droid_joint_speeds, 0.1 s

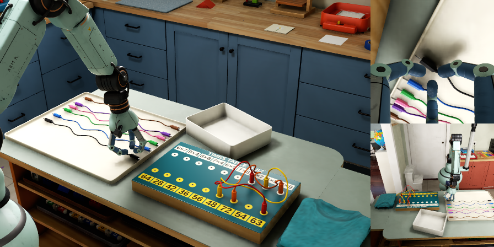R joints 5 29 115 -20 25 -79, 430 -81 826, 5 -16 -99, -2 99 -16, 21, tips 0 -19 131, 16 9 131, -16 9 131. Torso joints 248. Base. Camera -552 -984 1669, 71 50 -49, 57 -82 -2

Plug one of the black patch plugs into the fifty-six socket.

[-0.34, 0.25, -0.21, -1.14, 0.82, 1.51, 0.90, 0.000, 0.048, -0.036, -0.076, -0.044, -0.048, 0.076, -0.037, -0.048, 0.000, 0.000, 0.000, 0.00]
